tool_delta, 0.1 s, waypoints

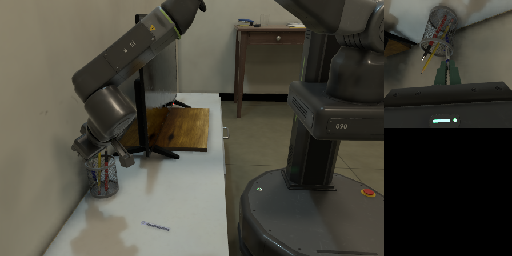R -262 338 636, -46 70 54, -57 22 -79, 5. Camera 481, 0 39 92, 100 1 0

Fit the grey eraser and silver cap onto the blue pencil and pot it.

R502501506500501500495
